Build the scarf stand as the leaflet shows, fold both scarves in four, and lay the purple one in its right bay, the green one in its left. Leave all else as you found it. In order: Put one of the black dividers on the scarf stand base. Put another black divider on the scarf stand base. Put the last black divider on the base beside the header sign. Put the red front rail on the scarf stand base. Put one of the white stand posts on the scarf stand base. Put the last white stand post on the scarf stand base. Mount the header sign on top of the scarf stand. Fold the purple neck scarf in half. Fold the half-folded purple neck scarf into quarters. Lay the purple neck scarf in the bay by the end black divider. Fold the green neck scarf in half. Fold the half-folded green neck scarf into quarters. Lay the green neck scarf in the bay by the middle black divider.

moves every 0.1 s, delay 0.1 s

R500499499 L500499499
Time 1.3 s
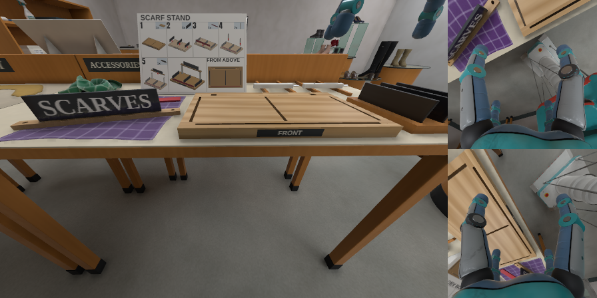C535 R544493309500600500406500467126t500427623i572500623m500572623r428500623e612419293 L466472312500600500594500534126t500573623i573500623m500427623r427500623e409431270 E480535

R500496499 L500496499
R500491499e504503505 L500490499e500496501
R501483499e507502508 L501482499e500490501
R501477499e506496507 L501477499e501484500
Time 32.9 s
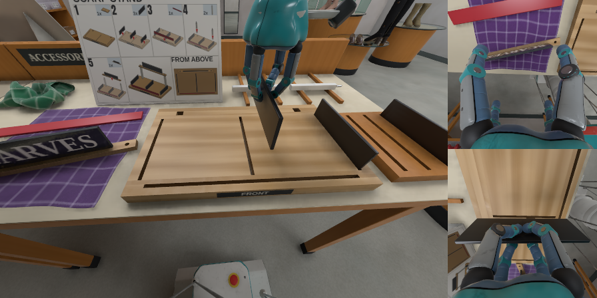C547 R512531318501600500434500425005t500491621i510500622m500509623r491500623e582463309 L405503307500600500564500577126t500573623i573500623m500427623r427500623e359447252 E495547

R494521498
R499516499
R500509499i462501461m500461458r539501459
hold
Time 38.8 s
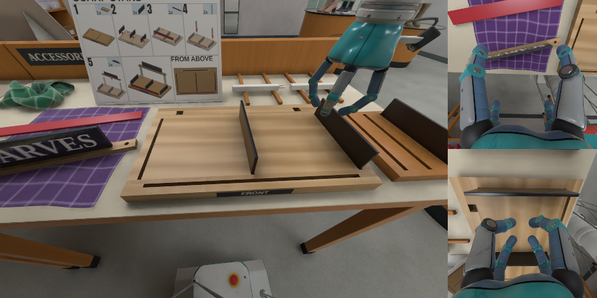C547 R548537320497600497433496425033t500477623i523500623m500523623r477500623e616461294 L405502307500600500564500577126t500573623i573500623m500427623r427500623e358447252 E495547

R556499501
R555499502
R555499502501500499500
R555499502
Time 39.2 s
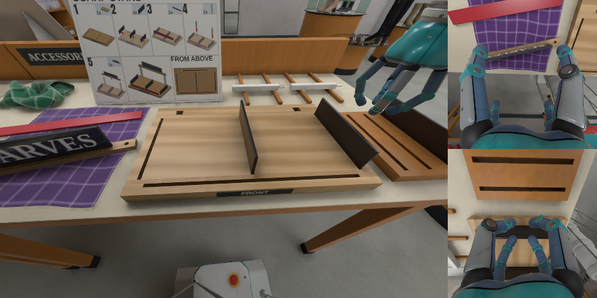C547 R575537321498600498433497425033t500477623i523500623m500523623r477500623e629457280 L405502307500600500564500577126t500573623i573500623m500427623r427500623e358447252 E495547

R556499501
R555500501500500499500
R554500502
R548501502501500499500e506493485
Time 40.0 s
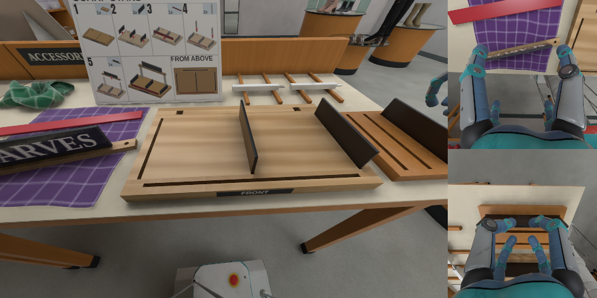C547 R612540323500600500433500425033t500477623i523500623m500523623r477500623e638453264 L405502307500600500564500577126t500573623i573500623m500427623r427500623e358447252 E495547

hold
hold
hold
R498509500
R496520501500501500500
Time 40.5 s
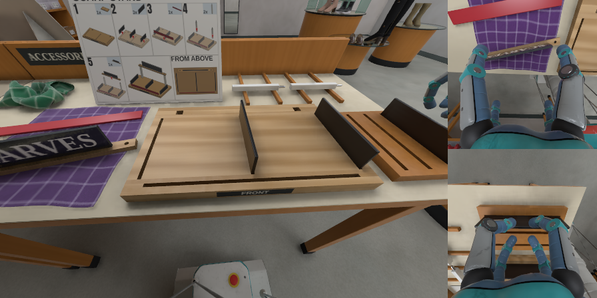C547 R612540323500600500433500425033t500477623i523500623m500523623r477500623e638453264 L405502307500600500564500577126t500573623i573500623m500427623r427500623e359447252 E495547

R497523501
R499519500
R500513499
R500507499
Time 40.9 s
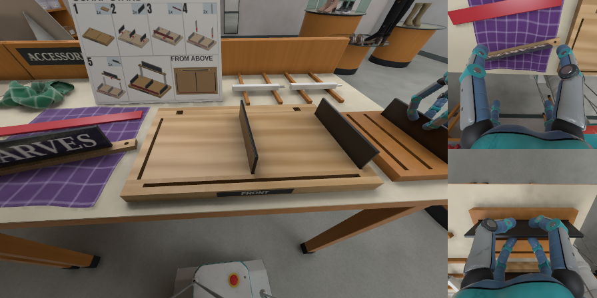C547 R611549324500600500433500426033t500477623i523500623m500523623r477500623e637457267 L405502307500600500564500577126t500573623i573500623m500427623r427500623e358447252 E495547

R500503499
hold
hold
hold
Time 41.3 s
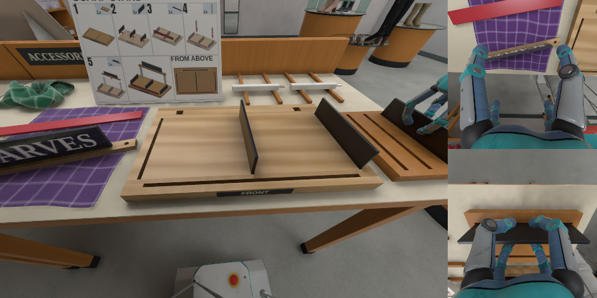C547 R611552324500600500433500426033t500477623i523500623m500523623r477500623e637459268 L405502307500600500564500577126t500573623i573500623m500427623r427500623e359447252 E495547

Rt500505500i496500500m500495500r505500500
hold
Rt500505500i496500500m500495500r505500500
Rt500505500i496500500m500495500r505500500
Rt500505500i496500500m500495500r505500500
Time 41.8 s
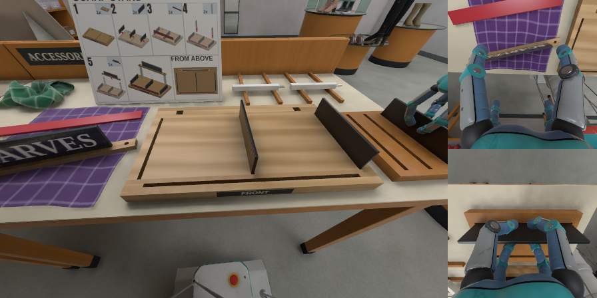C547 R611552324500600500433500426023t500482623i520500623m500518623r482500623e637459268 L405502307500600500564500577126t500573623i573500623m500427623r427500623e359447252 E495547

Rt500505500i496500500m500495500r505500500
Rt500505500i495500500m500494500r505500500
Rt500505500i495500500m500494500r505500500
Rt500506500i495500500m500494500r506500500
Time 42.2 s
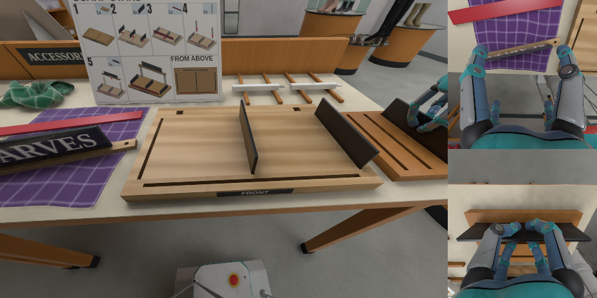C547 R611552324500600500433500426012t500488624i515500623m500513624r487500624e637459268 L405502307500600500564500577126t500573623i573500623m500427623r427500623e359447252 E495547

Rt500500499i495500500m500499499r501500499
Ri495500500
Rt500509495i491500495m500487493r512500494
Rt500522487i475500482m500470480r529500481
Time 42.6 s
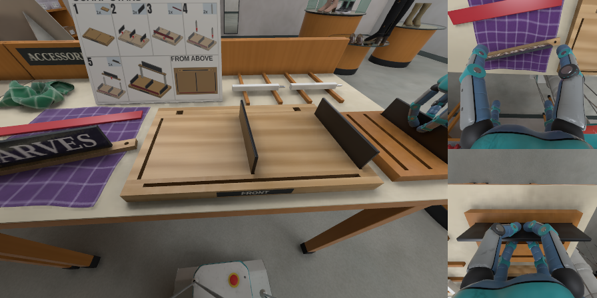C547 R611552324500600500433500426011t500488623i511500624m500512624r487500624e637459268 L405502307500600500564500577126t500573623i573500623m500427623r427500623e358447252 E495547

Rt500531477i464500465m500460463r540500464
Rt500532474i462500461m500458458r541500459
Ri463500462
Rt500530475
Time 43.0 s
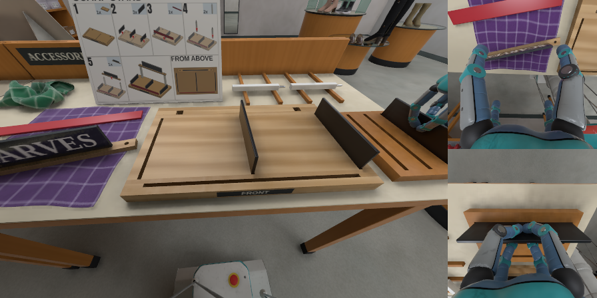C547 R611552323499600500433499426005t500492622i509500622m500510623r490500623e637459268 L405502307500600500564500577126t500573623i573500623m500427623r427500623e359447252 E495547

Rm500459458
hold
R502492500
R502480500
R502467499
R501456499
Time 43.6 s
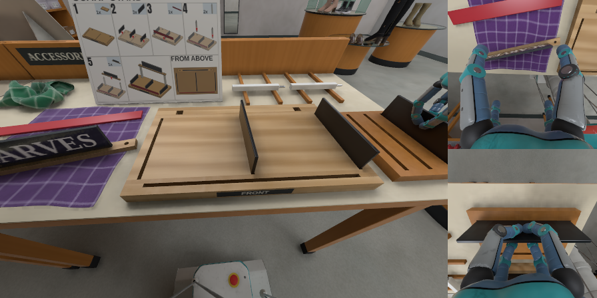C547 R611548324499600500433499426005t500492622i509500622m500510623r490500623e637457267 L405502307500600500564500577126t500573623i573500623m500427623r427500623e359447252 E495547

R495453500
R487459499
R474471497500501500500
R459484496
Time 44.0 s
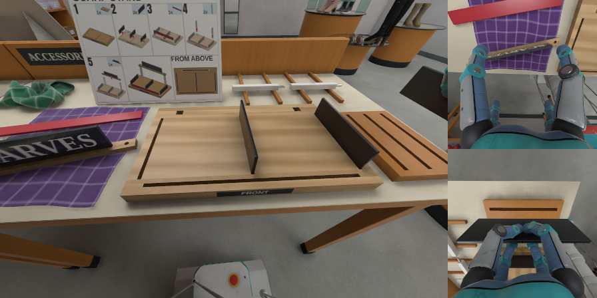C547 R609531323500600500433500426004t500492622i509500622m500510623r490500623e638450262 L405502307500600500564500577126t500573623i573500623m500427623r427500623e359447252 E495547

R450494495e491501520
R446497495e488502525
R446498495500501500500
R446499494
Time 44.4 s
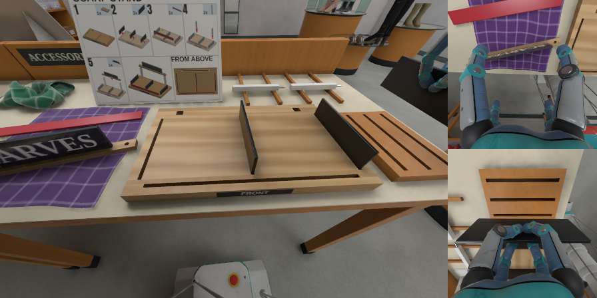C547 R589527322500600500432500427004t500492622i509500622m500510623r490500623e635450269 L405502307500600500564500577126t500573623i573500623m500427623r427500623e359447252 E495547

R446498494
R445498495
R445497495
R447498494500501500500e468505533
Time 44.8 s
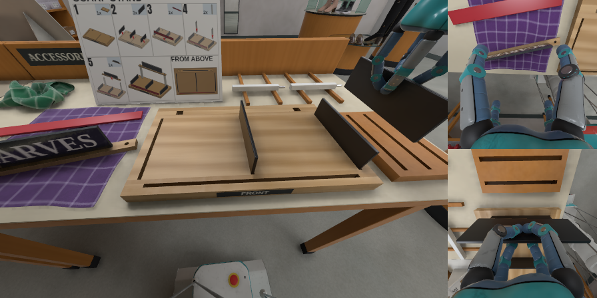C547 R566527319500600500432500427004t500492622i509500622m500510623r490500623e626454283 L405502307500600500564500577126t500573623i573500623m500427623r427500623e358447252 E495547

R446498494e463503533
R446498495
R446498494
R446497494501501500500
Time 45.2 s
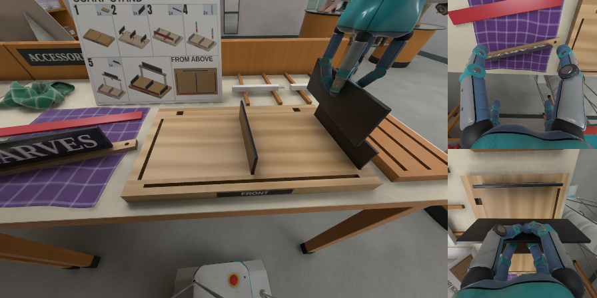C547 R543527317501600500431500428004t500492622i509500622m500510623r490500623e610456297 L405502307500600500564500577126t500573623i573500623m500427623r427500623e359447252 E495547

R446498494
R446498494t499529476i463500461m499459458r540500458
R447498494
R446498494500501501500e448500512
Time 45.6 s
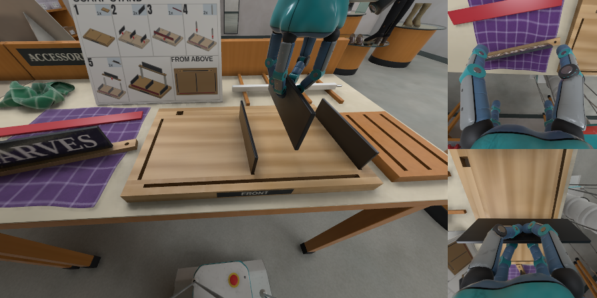C547 R522527315501600500430501428004t500492622i509500622m500510623r490500623e590459307 L405502307500600500564500577126t500573623i573500623m500427623r427500623e359447252 E495547

R454498495e456500507 Le500503501
R470498496
R486497498
R496499499
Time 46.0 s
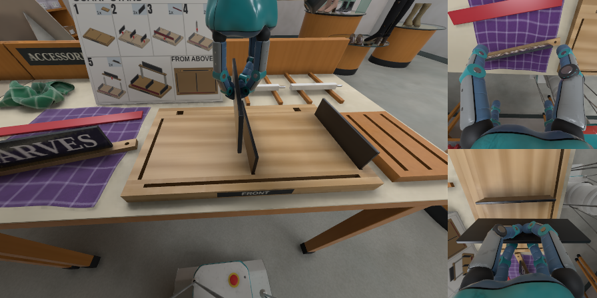C547 R500526312501600500429500429004t500492622i509500622m500510623r490500623e572460311 L405502307500600500564500577126t500573623i573500623m500427623r427500623e359448252 E495547

R499498499501500500500t499529476m499459457
Rm499459457
Rm499459457
Rm499459457 B504500505
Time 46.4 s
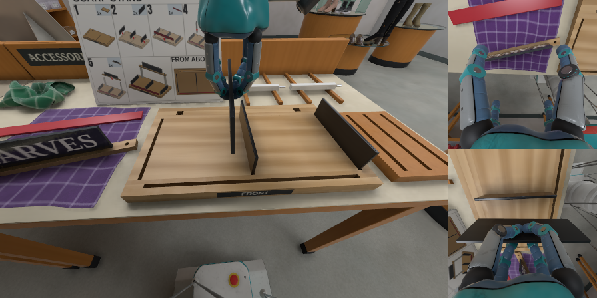C547 R499526312501600500429501429004t500492622i509500622m500510623r490500623e570460311 L405502307500600500564500577126t500573623i573500623m500427623r427500623e358448252 E495547

Rm499459457 B514500516
Rm499459457 B522501529
R499500502t499529477i463501460m499459457 B522501531
Rt499529477i463501460m499459457 B513501518
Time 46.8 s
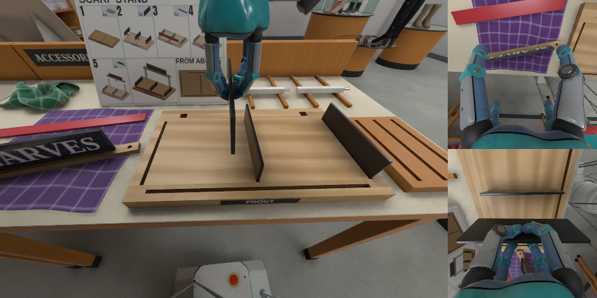C547 R499526312500600501429501429004t500492622i509500622m500510623r490500623e570460311 L405502307500600500564500577126t500573623i573500623m500427623r427500623e358448252 E495547

Rt499529477i463501460m499459457r540501458
Rt499529477i463501460m499459457r540501458
Rt499529477i463501460m498459457r540501458
Rt499529477i463501460m498459457r540501458
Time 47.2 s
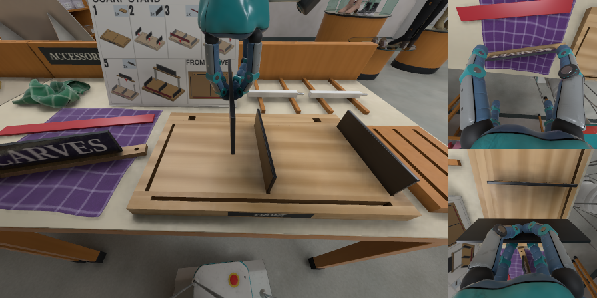C547 R499526312500600501429501429004t500492622i509500622m500510623r490500623e570460311 L405502307500600500564500577126t500573623i573500623m500427623r427500623e358448252 E495547

Rt499529477i463501460m498459457r540501458
Rt499529477i463501460m498459457r540501458
Rt499529477i463501460m498459457r540501458
Rt499529477i463501460m498459457r540501458
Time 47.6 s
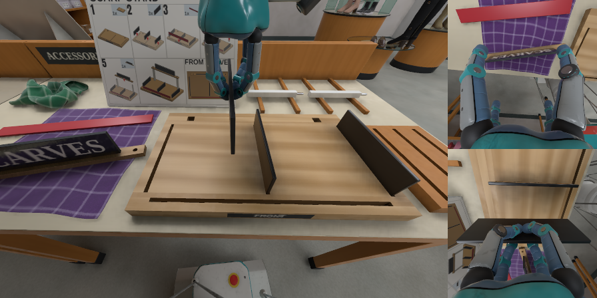C547 R499526312500600500429501429004t500492623i509500622m500510623r490500623e570460311 L405502307500600500564500577126t500573623i573500623m500427623r427500623e358448252 E495547

Rt499529477i463501460m498459457r540501458
R498499499t499529477i463501460m498459457r540501458 L499500501t500497500i497500500m500503500r504500500 B500500500
R479501496t499529477i463501460m498459457r540501458 L493510509t500488500i488500500m500512500r512500500
R457504494t499529477i463501460m498459457r540501458 L485523520500499500500t500488500i488500500m500512500r512500500
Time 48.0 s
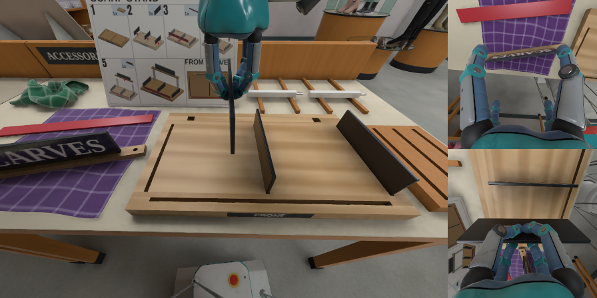C547 R499526312500600500429501429004t500492623i509500622m500510623r490500623e570460311 L405502307500600500564500577126t500572623i572500623m500428623r428500623e358448252 E495547

R445506494500501501500t499529477i463501460m498459457r540501458 L479530526500498500500t500490500i489500500m500511500r511500500
R444507494t499529477i463501460m498459457r540501458 L479531527t500493500i489500500m500511500r511500500
R450509493t499528477i463501460m498459457r540501458 L481530526501499500500t500495500i489500500m500511500r511500500
R456512494t499528477i463501460m498459457r540501458 L480530526501498500500t500495500i489500500m500511500r511500500
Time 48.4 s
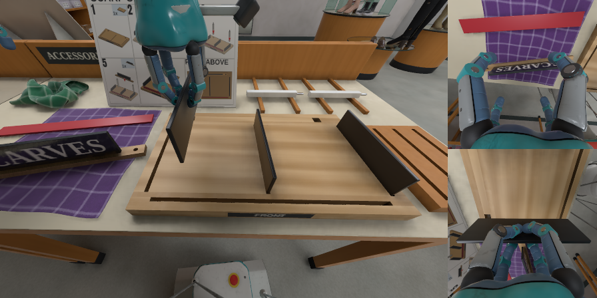C547 R481529310500600500429500430004t500492623i509500622m500510623r490500623e550463309 L398513316500600500562500578105t500559623i559500623m500441623r441500623e360454256 E495547

R466519496t499528477i463501460m498459457r540501458 L480530526t500495500i490500500m500510500r510500500
R476524498t499528477i463501460m498459457r540501457 L481530525500499500500t500493500i496500500m500504500r504500500
R486520500t499528477i463501460m498459457r540501457 L483528522500499500500t500492500i496500500m500504500r504500500
R492511500t499528478i463501460m498459457r540501458 L485527518t500499500i496500500m500504500r504500500
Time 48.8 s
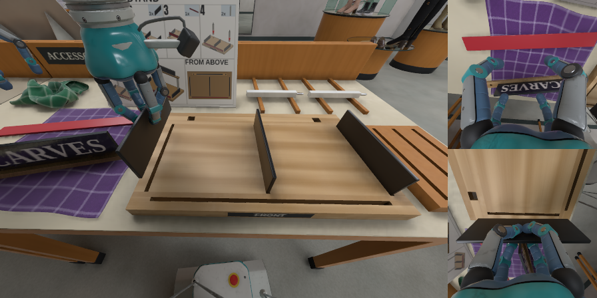C547 R464536308500600500429500430004t500492623i509500622m500510623r490500623e534470303 L390526328500600500561500579086t500553624i547500624m500453624r454500624e363462263 E495547

R497504499t499528478i463501460m498459457r540501458 L488526512t500490499i479500496m500521496r521500496
Rt499528478i463501460m498459457r540501458 L491525508t500497500i499500500m500501500r501500500
R500499499t499528477i463501460m498459457r540501457 L493524506t500497500r496500500
Rt499528478i463501460m498459457r540501457 L493524505
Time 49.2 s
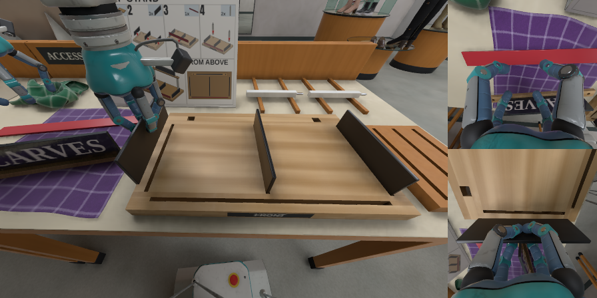C547 R460541308500600500429500430004t500492623i509500622m500510623r490500623e531472302 L383540335500600499560500580064t500543623i534500622m500466622r466500622e366469267 E495547

Rt499528478i463501460m498459457r540501458 L494519504
Rt499528478i463501460m498459457r540501458 L496513503
Rt499528478i463501460m498459457r540501458 L498506501
Rt499528478i463501460m498459457r540501457
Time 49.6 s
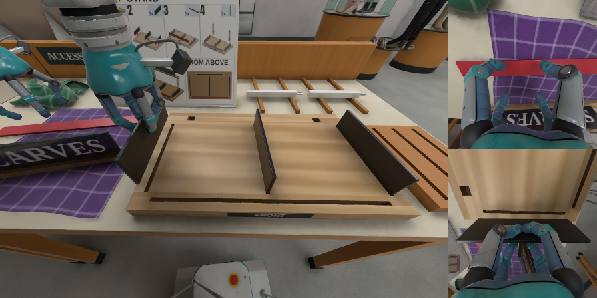C547 R460542309499600500429500430004t500492623i509500622m500510623r490500623e531472302 L381548337500600499560500580074t500544623i543500624m500457624r457500623e369474269 E495547

Rt499528478i463501460m498459457r540501457 L500499499
Rt499528478i463501460m498459457r540501457
Rt499528478i463501460m498459457r540501458
Rt499528478i463501460m498459457r540501458
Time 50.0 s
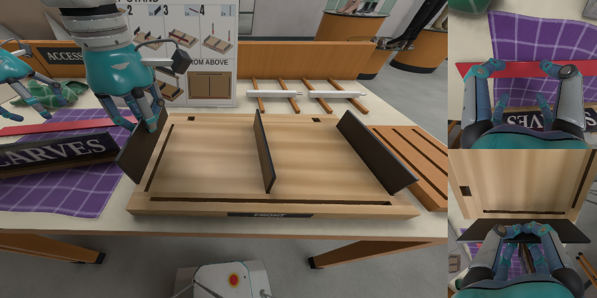C547 R460541308499600500429499430004t500492623i509500622m500510623r490500623e531472302 L380550338500600500560500580074t500544623i543500623m500457623r457500623e369475270 E495547

Rt499528478i463501460m498459457r540501457
Rt499528478i463501460m498459457r540501457
R501499499t499528478i463501460m498459457r540501457
R502502499500500501500t499528478i463501460m498459457r540501457
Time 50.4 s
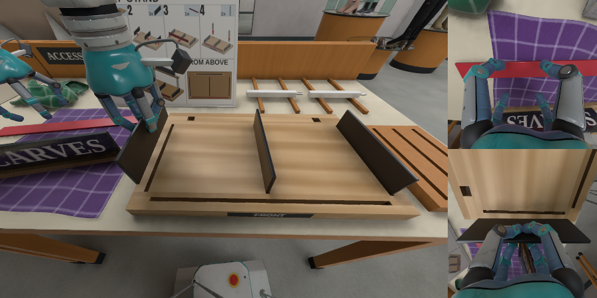C547 R460541309499600500429500430004t500492623i509500622m500510623r490500623e531472302 L380550338500600500560500580074t500544623i543500623m500457623r456500623e369475270 E495547

R504507499499500502500t499528478i463501460m498459457r540501457
R506509499498501502500t499528478i463501460m498459457r540501457
R506508499499501502500t499528478i463501460m498459457r540501457
R503505499t499528478i463501460m498459457r540501457
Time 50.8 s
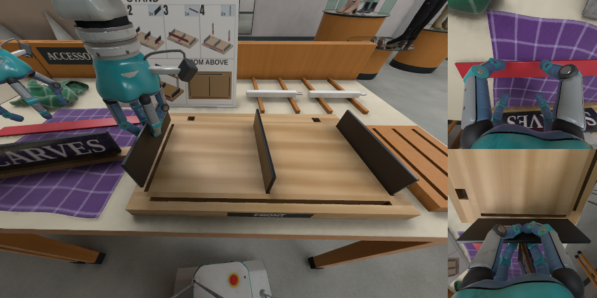C547 R462544308497600498428497430004t500492623i509500622m500510623r490500623e533474303 L380550338500600500560500580074t500544623i543500623m500457623r456500623e369475270 E495547

R501501499500500501500t499528478i463501460m498459457r540501457
Rt499528478i463501460m498459457r540501457
Rt499528479i463501460m498459457r540501458
Rt499528479i463501460m498459457r540501458
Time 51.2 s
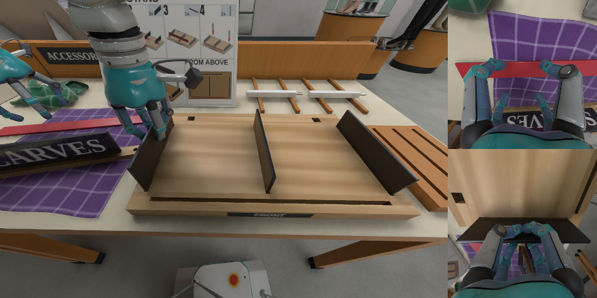C547 R463546308496600498428496431004t500492623i509500622m500510623r490500623e535475303 L380550338500600500560500580074t500544623i543500623m500457623r456500623e369475270 E495547

R500500499t499528479i463501460m498459457r540501457
R500502499t499528478i463501460m498459457r541501457
R500503499t499528478i463501460m498459457r540501457
R500504499t499528478i463501460m498459457r540501457
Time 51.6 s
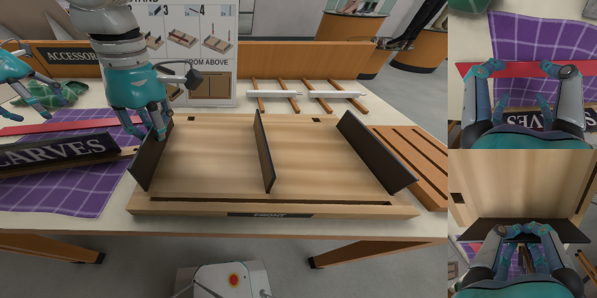C547 R463547308496600498428496431005t500492623i509500622m500510623r491500623e535475303 L380550338500600500560500580074t500544623i543500623m500457623r456500623e369475270 E495547

R500504499t499528478i463501460m498459457r540501457
R500503499t499528478i463501460m498459457r540501457
R501503499t499528478i463501460m498459457r540501457
R501503499t499528478i463501460m498459457r540501457
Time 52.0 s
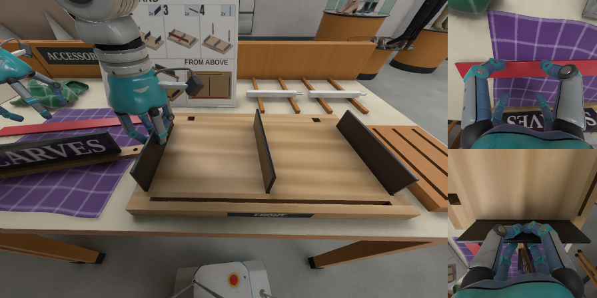C547 R462549308496600498428495431005t500492623i509500622m500510623r491500623e534477303 L380550338500600500560500580074t500544623i543500623m500457623r456500623e369475270 E495547

R500503500t499528478i463501460m498459457r540501457
R500503500t499528478i463501460m498459457r540501457
R500502499t499528478i463501460m498459457r540501457
Rt498528478i463501460m498459457r540501457
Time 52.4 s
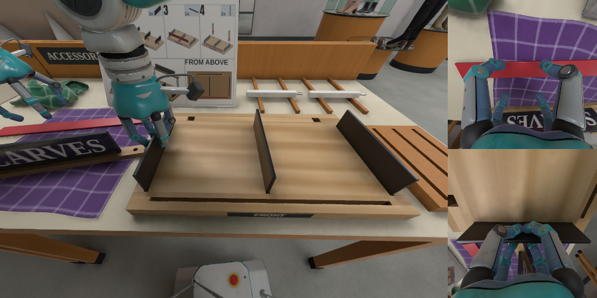C547 R462551308496600498428496431004t500492623i509500622m500510623r490500623e534478302 L380550338500600500560500580074t500544623i543500623m500457623r456500623e369475270 E495547

Rt498528478i463501460m498459457r540501457
Rt498528479i463501460m498459457r540501457
R500498499t498528479i463501460m497459457r540501457
Rt498527479i463501460m497459457r540501457
Rt498528478i463501460m497459457r540501457
Rt498528478i463501460m497459457r540501457
R500499499t499525481i465501465m499461462r538501462
Rt499512493i481501487m498479486r521501486
Rt500499500i501500500m500501500r499500500
Rt500498500i502500500m500502500r498500500
Rt500498500i503500500m500503500r497500500
Rt500497500i503500500m500503500r497500500
Rt500491499i509500500m500508499r492500499
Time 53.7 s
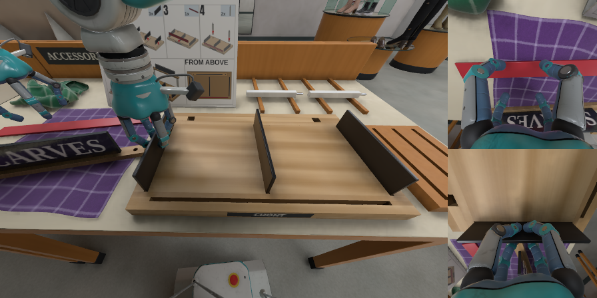C547 R462551308496600498428496431010t500489623i511500623m500512624r488500623e534478302 L380550338500600500560500580074t500544623i543500623m500457623r456500623e369475270 E495547

Rt500490499i510500500m500509499r491500499
Rt500493500i506500501m500506500r494500500
Rt500498501i502500501r498500501
Rm500500501
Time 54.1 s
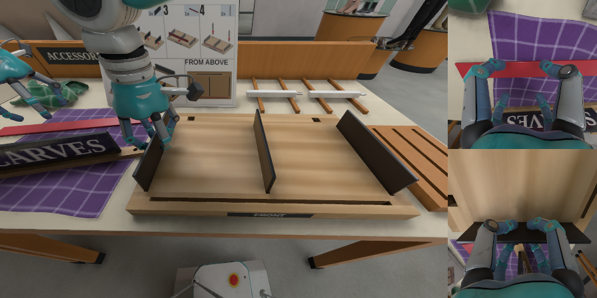C547 R462551308496600498428496431027t500480623i520500622m500520623r480500623e534478302 L380550338500600500560500580074t500544623i543500623m500457623r456500623e369475270 E495547

Rt500501500m500499500
hold
hold
R501480499 L500504499500499500500
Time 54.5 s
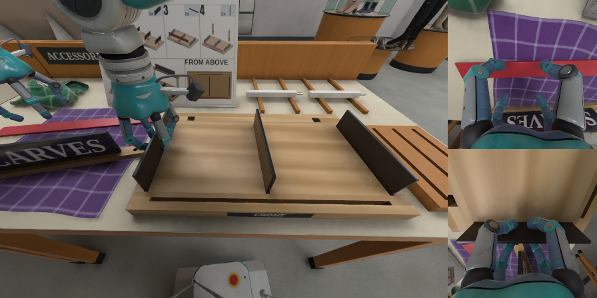C547 R462551308496600498428496431027t500480623i520500623m500520623r480500624e534478302 L380550338500600500560500580074t500544623i543500623m500457623r456500623e369475270 E495547

R502462499500498500500t500496500i504500500m500504500r496500500 L500510499500498500500
R506452498500491499500 L500512499
R512450496500483499500 L500512499501499500500
R517449495501477499500 L500510499
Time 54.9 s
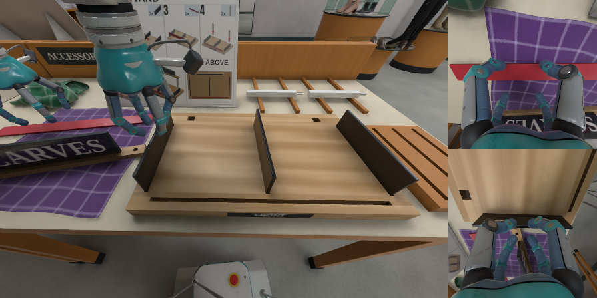C547 R463541308496600498430496429030t500478623i521500623m500521623r479500623e537470305 L380553338500600500559500581074t500544623i543500623m500457623r456500623e370477270 E495547

R520449494501473499500 L501508499
R520447494501471498500 L501507499
R520447494500471498500 L500507499
R520448494500471498500 L499505499
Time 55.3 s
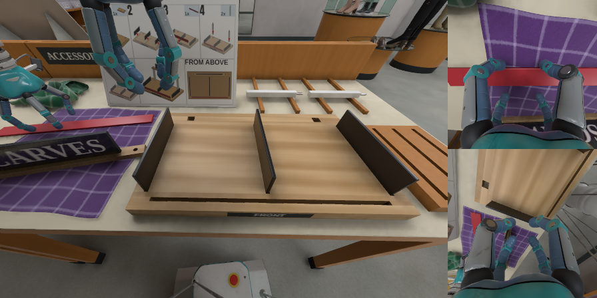C547 R471519307497600499460498408034t500476623i524500623m500524623r476500624e545457308 L380557338500600500559500581074t500544623i543500623m500457623r456500623e370479270 E495547

R520451495501472499500 L500502499
R515463496501480499500 L500500499
R509477497500488499500
R503490498
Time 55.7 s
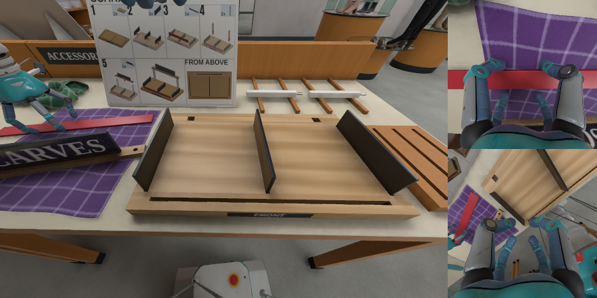C547 R480497305500600500503500400034t500476623i524500623m500524623r476500624e552446308 L380560338500600500559500581074t500544623i543500623m500457623r456500623e371480271 E495547

hold
R500499499500500500500
hold
hold
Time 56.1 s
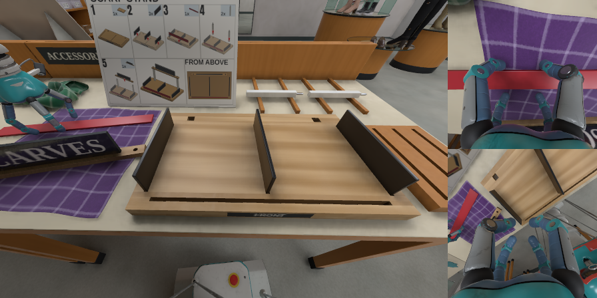C547 R481494304500600500508500400034t500476623i524500623m500524623r476500624e553445308 L380560338500600500559500581074t500544623i543500623m500457623r456500623e371480270 E495547

L501500499
L501503499
L500504499
L500504500
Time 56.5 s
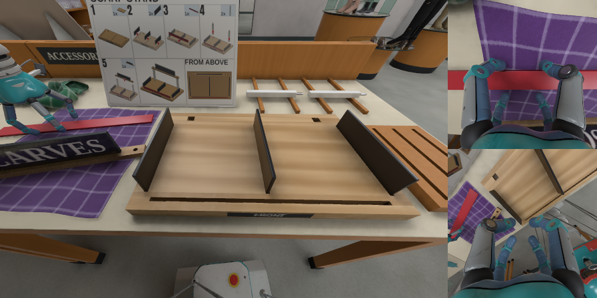C547 R481494304500600500508500400034t500476623i524500623m500524623r476500624e553445308 L380561338500600500559500581074t500544623i543500623m500457623r456500623e371481271 E495547

hold
L500498499
L500498499
hold
